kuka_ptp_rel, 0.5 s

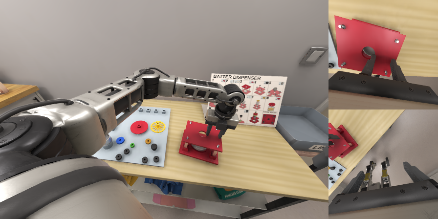R joints 116 48 -93 115 -67 97 -112, 365 -172 329, 0 0 -100, 0 -100 0, 110. L joints 83 21 -92 80 -96 84 80, 499 76 126, 1 0 -100, 37 -93 0, 42. Torso joints 466. Base. Head 39 39. Camera 107 54 530, 60 49 -63, 63 -78 0

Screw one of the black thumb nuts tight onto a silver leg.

L: PTP_REL {A1 0.77, A2 18.12, A3 0.77, A4 26.77, A5 -0.29, A6 2.26, A7 22.89}
L: GRIP(38.3)
